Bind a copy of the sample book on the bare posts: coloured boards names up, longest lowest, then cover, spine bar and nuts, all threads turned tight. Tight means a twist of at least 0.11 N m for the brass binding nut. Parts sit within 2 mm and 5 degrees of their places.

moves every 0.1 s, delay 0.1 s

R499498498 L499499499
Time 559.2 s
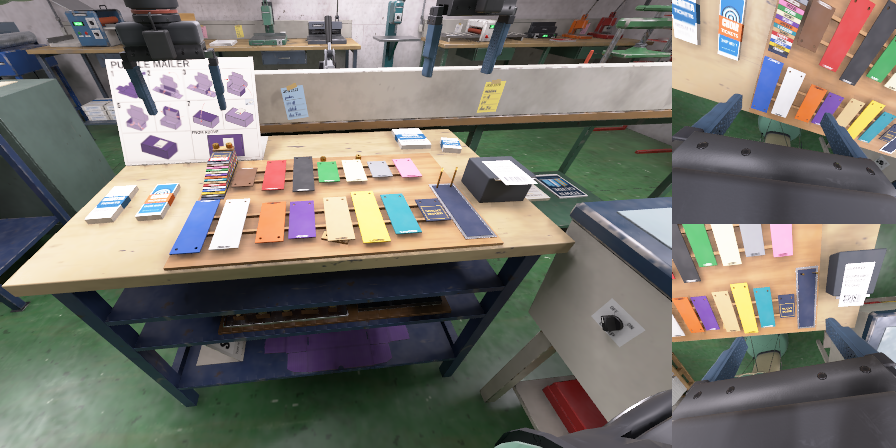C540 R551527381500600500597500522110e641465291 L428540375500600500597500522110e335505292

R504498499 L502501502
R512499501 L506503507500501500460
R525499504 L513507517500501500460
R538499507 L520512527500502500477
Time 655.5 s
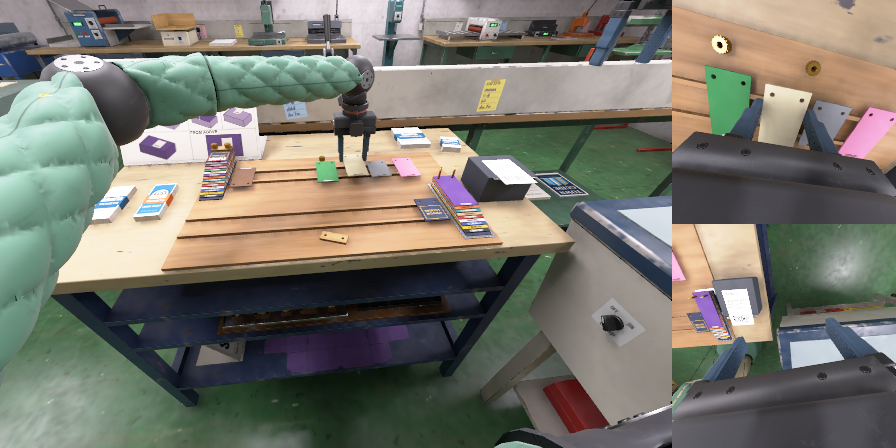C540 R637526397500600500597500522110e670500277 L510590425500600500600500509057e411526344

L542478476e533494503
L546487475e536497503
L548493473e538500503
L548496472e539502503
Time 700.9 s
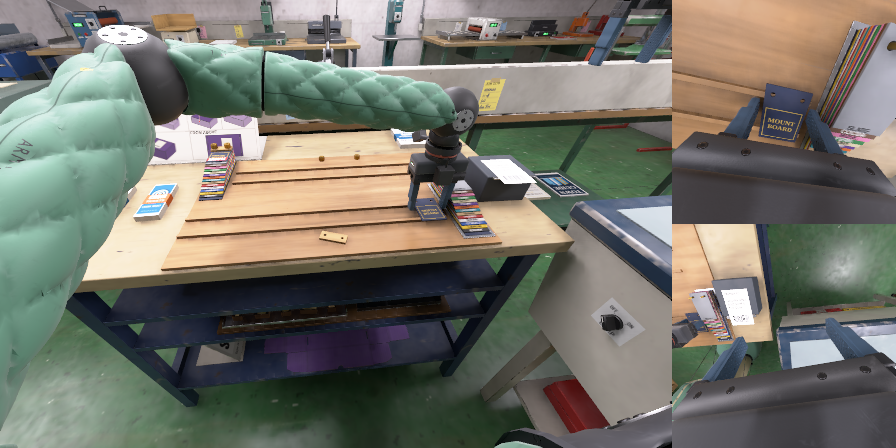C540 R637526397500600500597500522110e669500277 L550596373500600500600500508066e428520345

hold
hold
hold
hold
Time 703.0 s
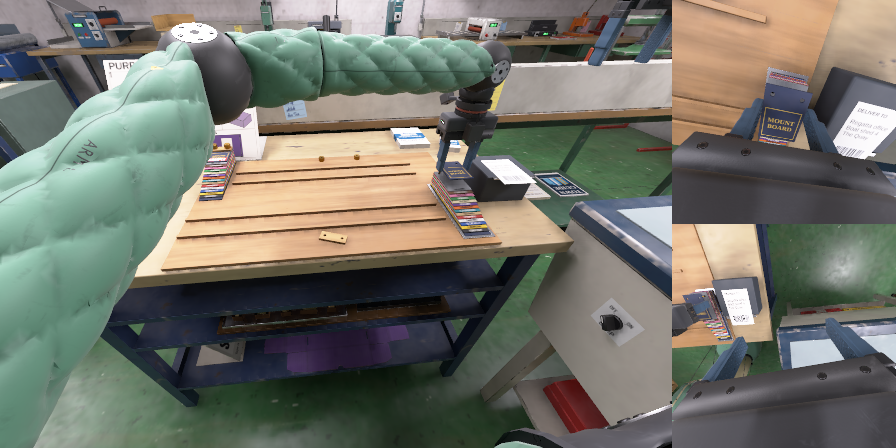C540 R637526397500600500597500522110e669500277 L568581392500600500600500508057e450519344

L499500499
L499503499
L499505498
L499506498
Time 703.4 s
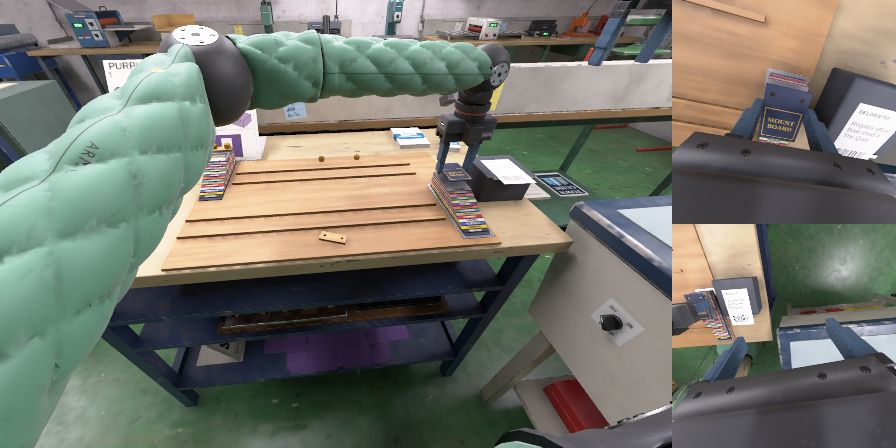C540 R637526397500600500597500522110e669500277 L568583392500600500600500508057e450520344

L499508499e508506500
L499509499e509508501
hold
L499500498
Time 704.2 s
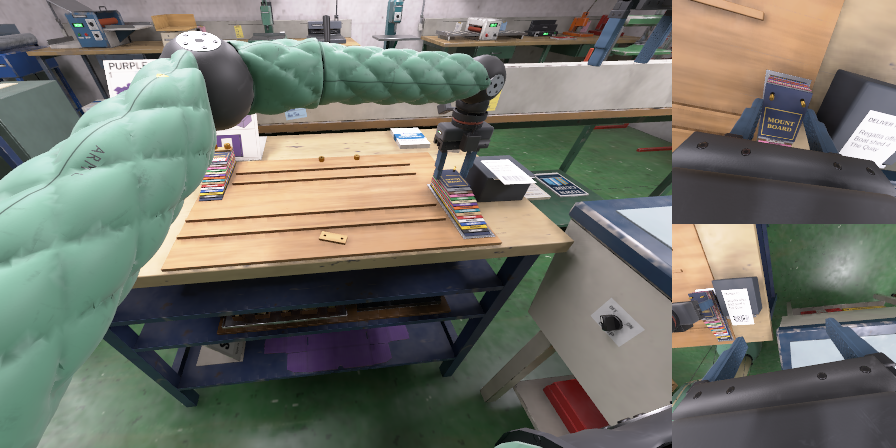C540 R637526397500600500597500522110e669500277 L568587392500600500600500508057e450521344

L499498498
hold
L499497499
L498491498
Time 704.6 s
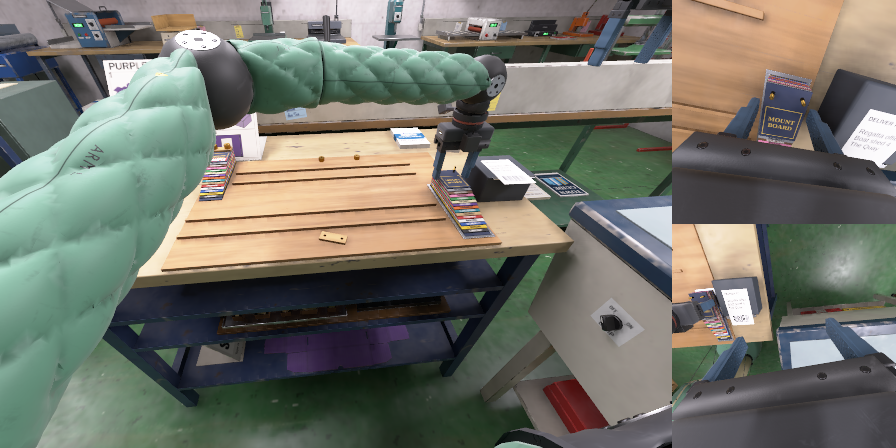C540 R637526397500600500597500522110e669500277 L568587392500600500600500508066e450521344

L495485496
L485483490500502500500
L473484484500504500500
L461490478500505500500e464495501
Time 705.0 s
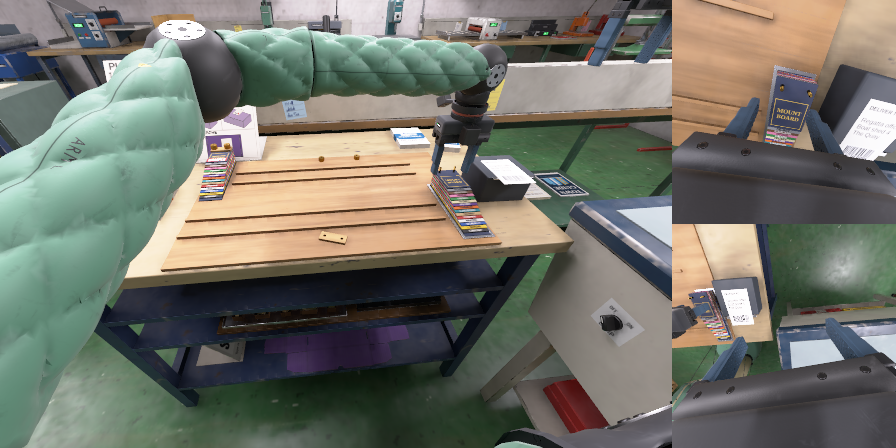C540 R636526397500600500597500522110e668500277 L564582390500600501600500506066e447519344

L456496473499506500500e458494499
L454498471499506500500
L454498471499506500500
L454499471499506500500
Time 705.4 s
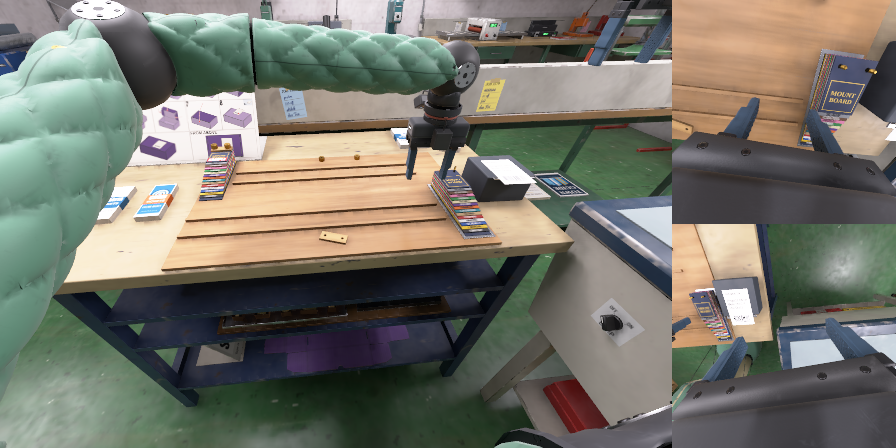C540 R637526397500600500597500522110e669500277 L545580379500600501600500498066e426514343

L452499471500507500500e455499493
L452499471500507500500
L452498470499506501500
L453499470499506501500
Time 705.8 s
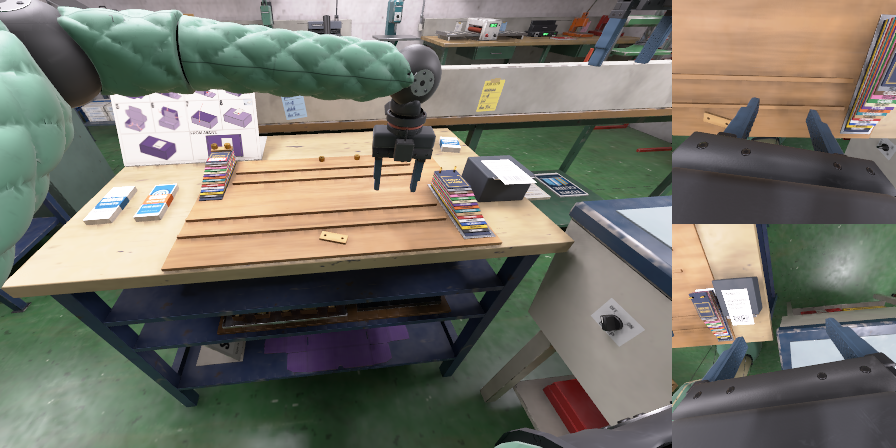C540 R637526397500600500597500522110e669500277 L525580367500600501599500487066e404512340

L454500471499507500500e458503487
L453502471499507500500e457503485
L455506472499506501500
L461515476499505501500
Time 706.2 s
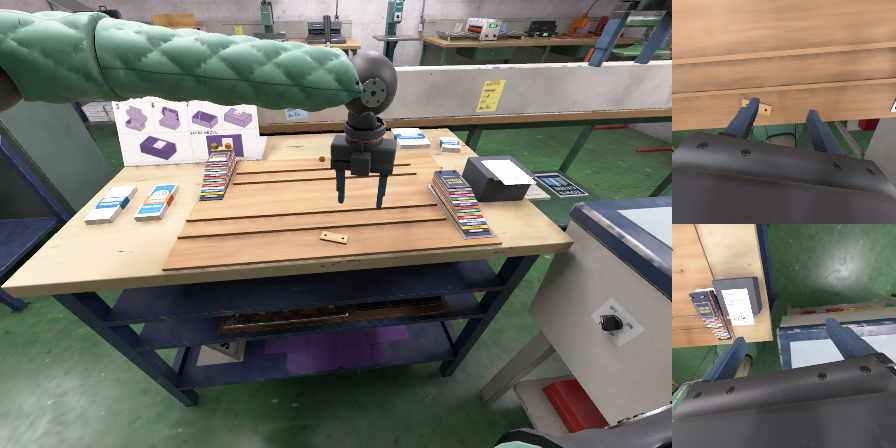C540 R637526397500600500597500522110e670500278 L505581355500600501598500478066e384512333

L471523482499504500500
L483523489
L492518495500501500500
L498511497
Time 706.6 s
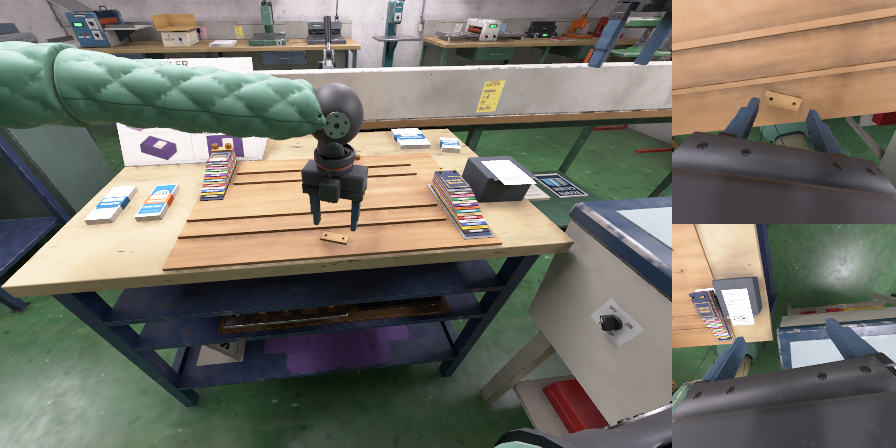C540 R637526397500600500597500522110e670500278 L495590350500600500596500473066e371518329

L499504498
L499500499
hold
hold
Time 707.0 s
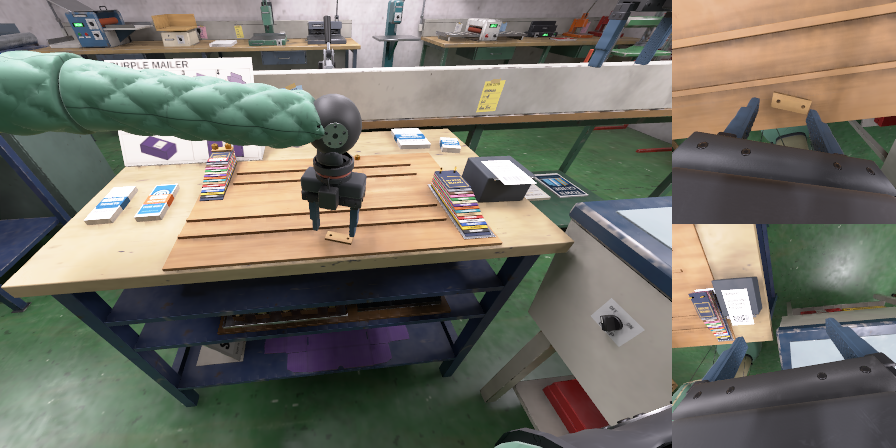C540 R637526397500600500597500522110e670500278 L494592349500600500596500473066e371520330

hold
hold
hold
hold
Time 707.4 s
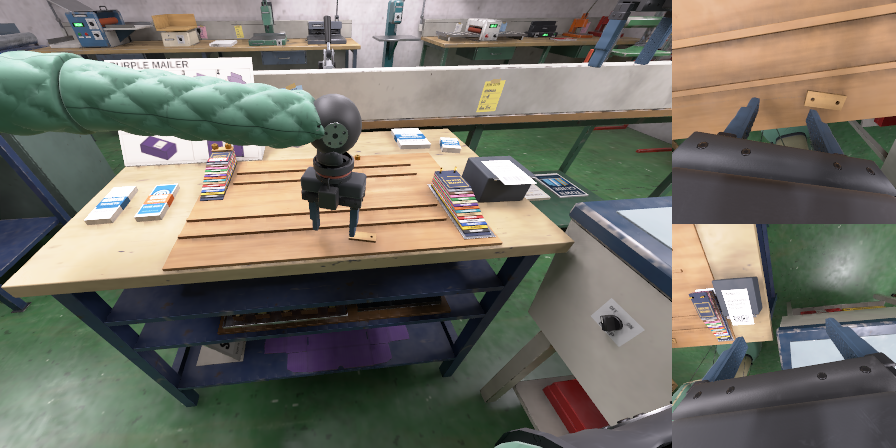C540 R637526397500600500597500522110e670500278 L494593349500600500596500473066e371520330

L506498499500499500500e510499505
L513498499500497500500e517497508
L521497500500495500500
L525497500500494500500
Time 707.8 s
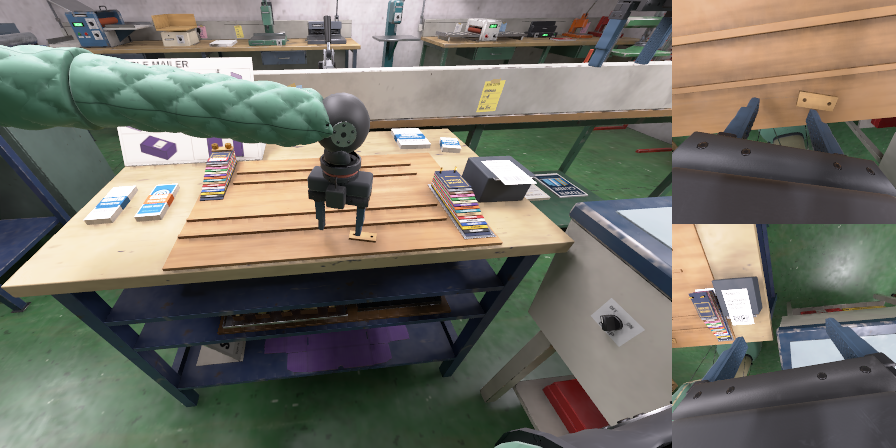C540 R637526397500600500597500522110e670500278 L499592349500600500597500476066e374519331

L522497500500495500500
L514497499500497500500
L507497499
L503498499
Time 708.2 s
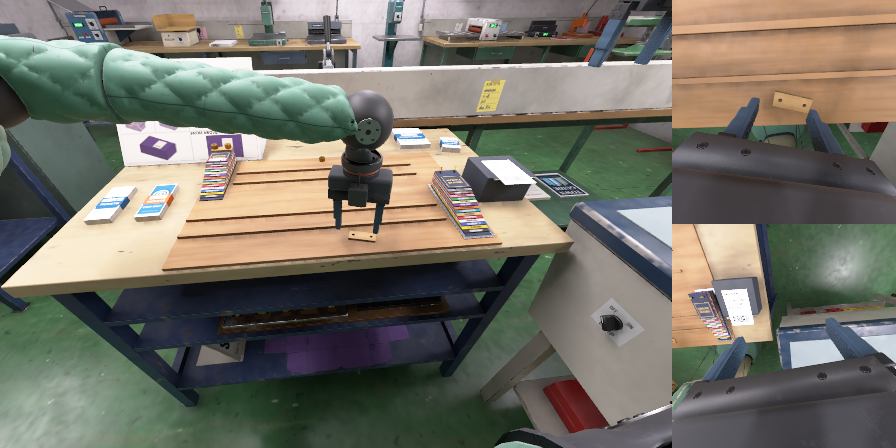C540 R637526397500600500597500522110e669500278 L507591350499600500598500482066e382518335

hold
hold
hold
L500499499501499500500
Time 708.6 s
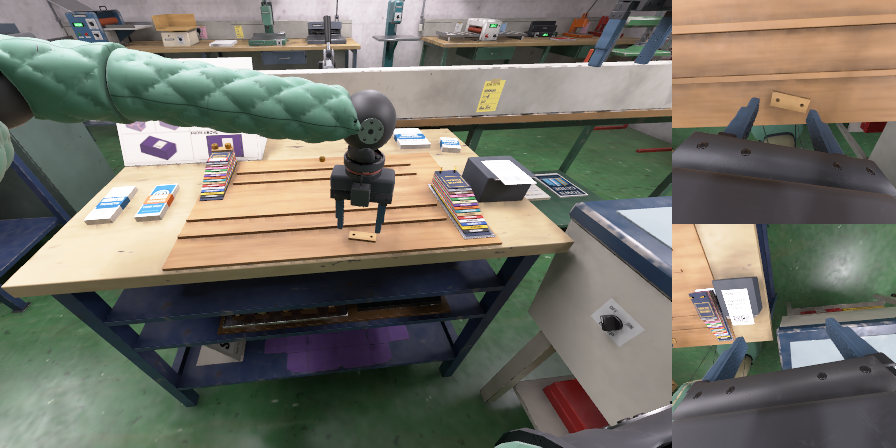C540 R637526397500600500597500522110e670500278 L507591350500600500598500482066e383518335

hold
L499498499500500500500
hold
hold
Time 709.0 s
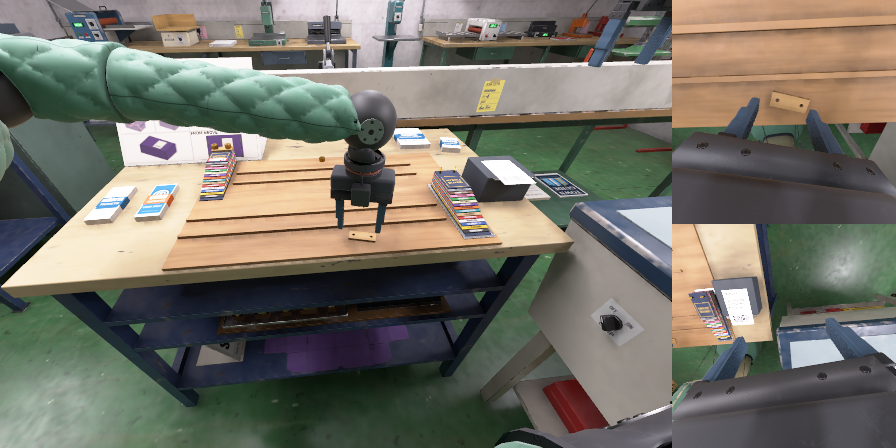C540 R637526397500600500597500522110e669500278 L507591350500600500598500483066e383517335

L502504499
L504509499500501500500
L505510499
L504507499
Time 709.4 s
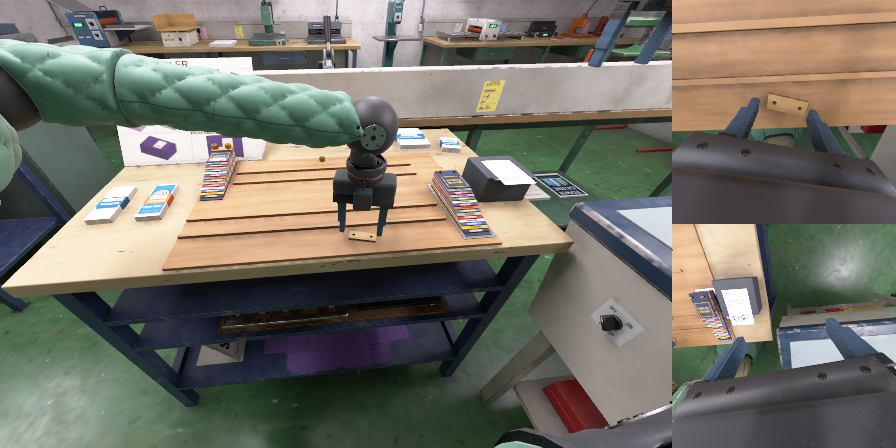C540 R637526397500600500597500522110e670500278 L509594350500600500598500482066e385519336

L502505499
L499502499
L499500499
hold
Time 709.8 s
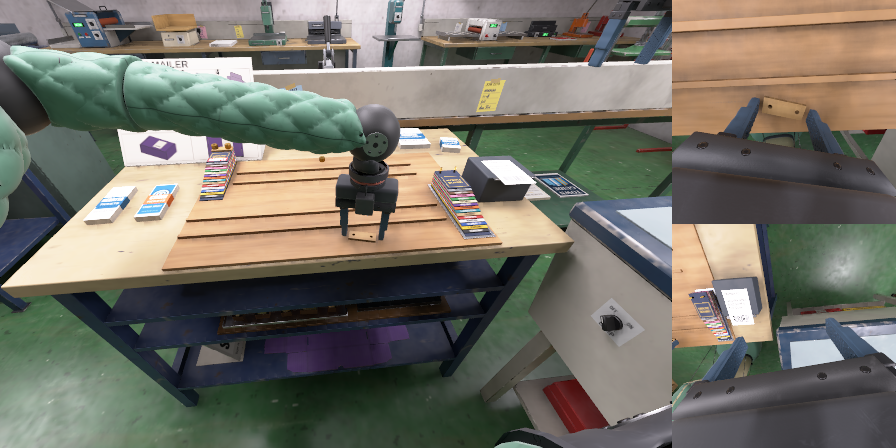C540 R637526397500600500597500522110e669500278 L510596350500600500598500482066e386520337

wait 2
L499500499
L499501499
L499502498
L499502498
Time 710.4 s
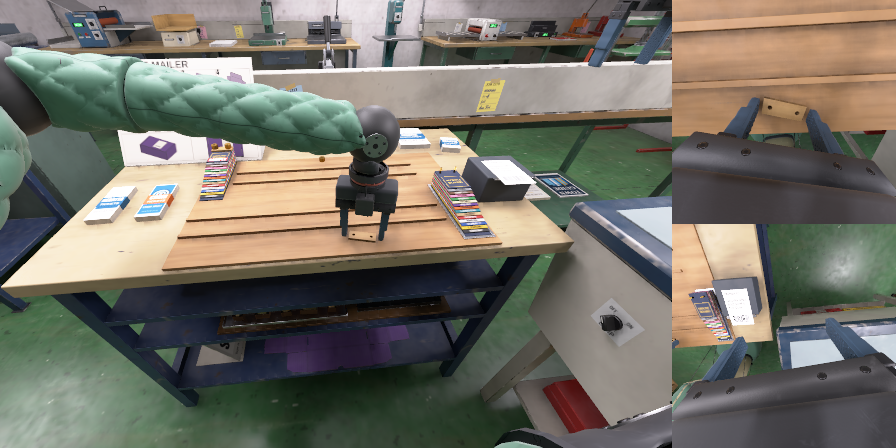C540 R637526397500600500597500522110e669500278 L510597350500600500598500482066e386521337

L499501499
hold
hold
hold
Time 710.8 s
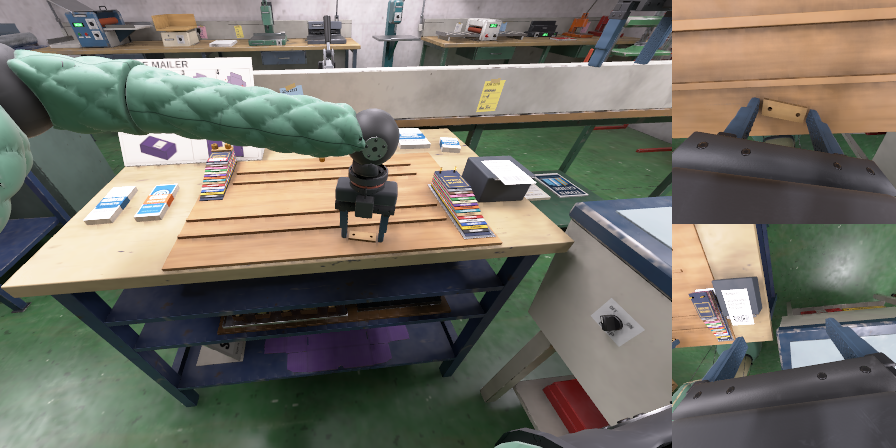C540 R637526397500600500597500522110e669500278 L509598350500600500598500482066e386521337

L500499499500500499488
hold
hold
hold
hold
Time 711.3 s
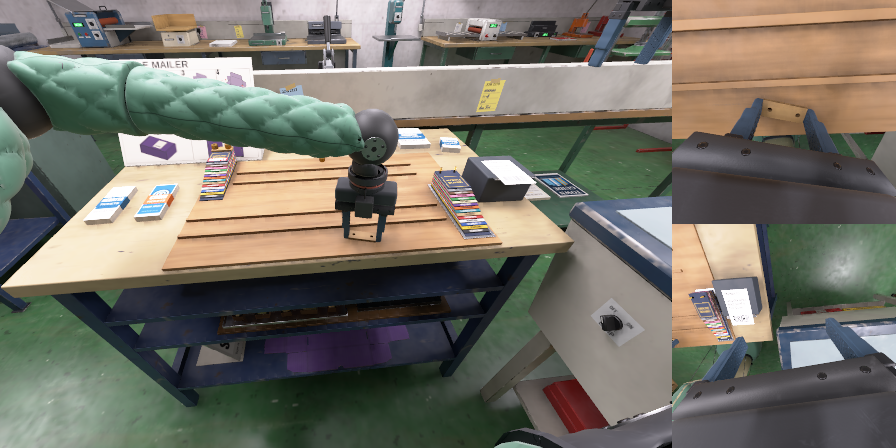C540 R637526397500600500597500522110e670500278 L510598350500600500598500482057e386522337

hold
L499498498500500500496
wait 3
L499492499e504496500
L500483499
